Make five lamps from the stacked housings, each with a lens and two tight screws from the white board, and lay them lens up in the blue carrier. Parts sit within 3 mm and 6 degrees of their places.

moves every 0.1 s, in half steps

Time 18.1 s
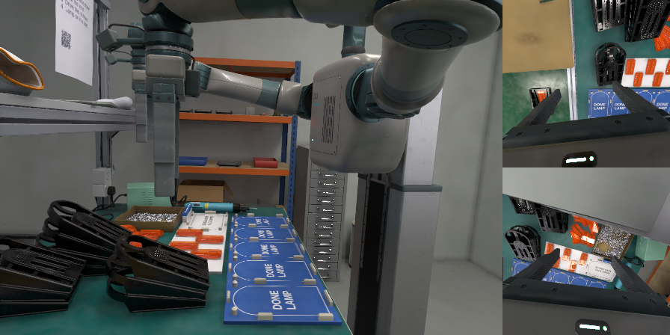C507 R427508462500600500480500598128e447453544 L470518365500600500480500598128e540462319

R501498503 L501498503
B496501498
B485504492
B471509484
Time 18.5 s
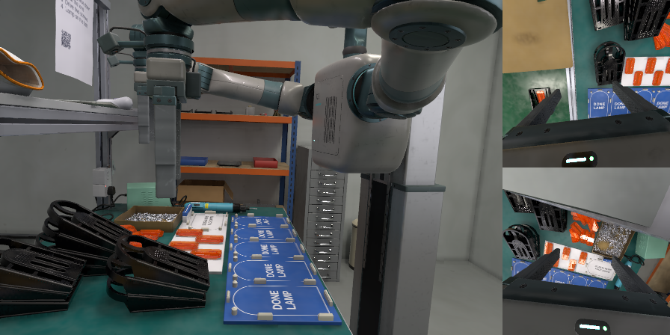C507 R430509464501600500482500598128e450452545 L471519366501600500482500598128e541462319

B458513478
B449515474
B445516472
B446516471
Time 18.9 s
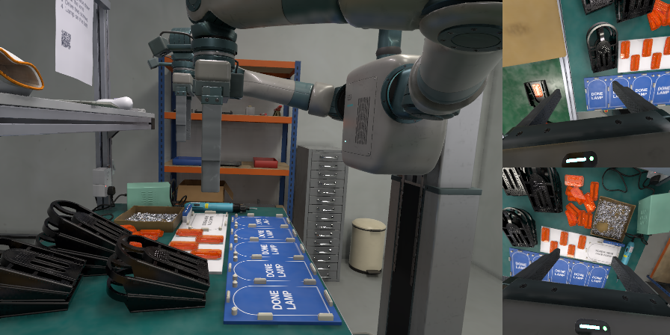C507 R454507474500600500490500599128e477452552 L487518373500600500490500599128e551462320

B451515474
B460512479
B473508485
B487503492
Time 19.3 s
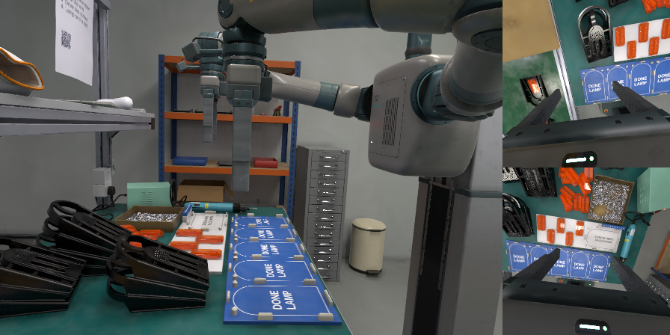C507 R470507479500600500495500600128e500453557 L496518377500600500495500600128e558462321

R497502503
hold
hold
hold
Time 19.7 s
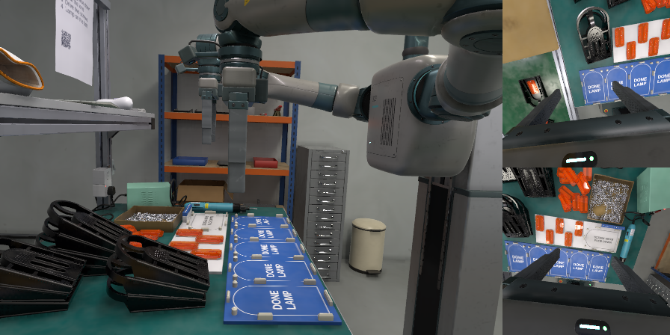C507 R468508480501600500496500600128e501453557 L495519377501600500496500600128e558462321

hold
hold
hold
hold
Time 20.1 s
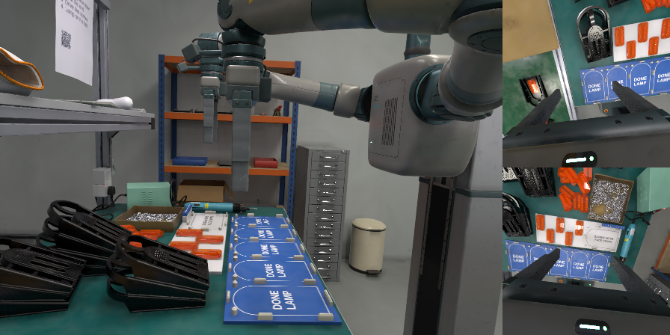C507 R469508479500600500496500600128e501452557 L496518377500600500495500600128e559462321

hold
hold
R504500507500516500460 L511500522
R502506515500536500460 L517506546
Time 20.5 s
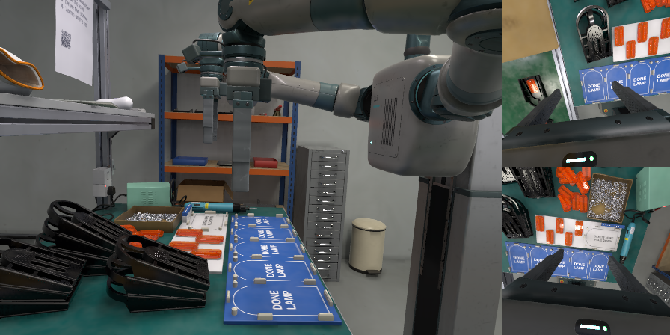C507 R469508480500600500500500600095e501453558 L496519379500600500495500600128e558462321

R501512525500566500460 L528514582
R502516532500590500460 L539518608
R503518536500608500460 L547522627
R504520540500616500500 L547522627500498500500e432496546
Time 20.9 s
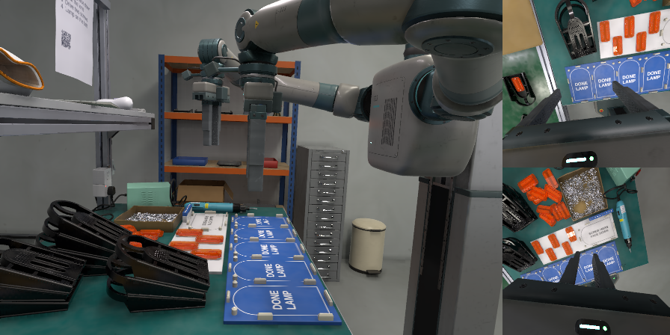C507 R469511485500600500552499586030e502453562 L503522397500600500495500600128e551462326

R504520540499618502500 L539520608e439492544
R504520540499618502500 L530514581e451498536
R504520540500618500500 L520508549e468500525
R504520538500620500500
